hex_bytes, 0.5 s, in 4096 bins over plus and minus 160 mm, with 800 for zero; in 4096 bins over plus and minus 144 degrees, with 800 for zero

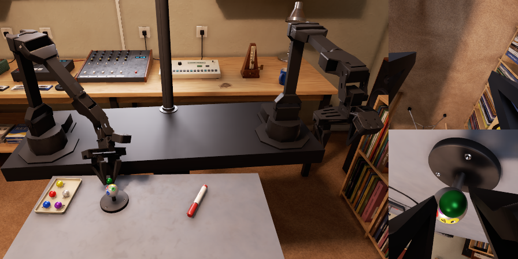R -277 618 650, 20 73 -66, 54 48 69, 30. L 392 449 616, 6 100 -1, 99 -6 8, 66. Camera 682, 0 54 84, 100 1 0

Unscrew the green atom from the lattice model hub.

7FA8017FF800800803BB3800800800800800800000
